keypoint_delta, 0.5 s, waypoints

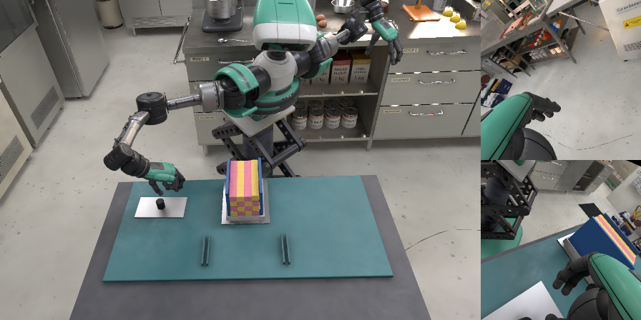R -268 836 817, 1 100 1, 90 -2 43, 33, tips 15 23 124, 24 71 125, 6 71 125, -10 40 66, -22 40 59. L 507 683 1340, 0 100 0, -66 0 75, 96, tips 15 12 123, 21 -106 124, 4 -106 125, -13 -107 122, -28 -104 102. Base. Camera 933, -3 66 75, 100 5 0

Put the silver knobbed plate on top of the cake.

R466527499503499496490500500t500500500i500500500m500500500r500500500l500500499 L500500500 B500500501
